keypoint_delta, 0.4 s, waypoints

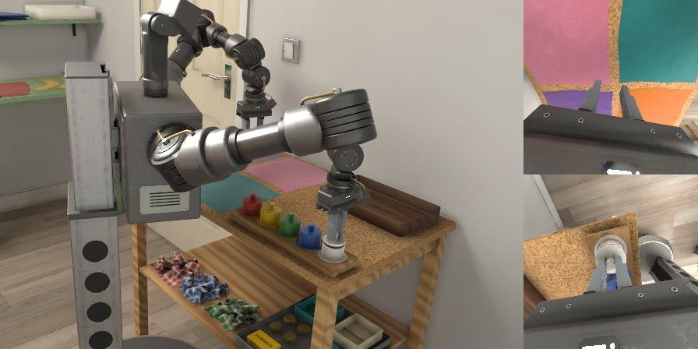R 214 598 1160, 0 100 0, -75 0 -67, 17. L 2 546 1744, 0 100 0, -89 0 -45, 34. Base. Camera 687, 2 36 93, 100 -6 0

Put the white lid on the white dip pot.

R500510500497501497504501503 L500500500 B500500500
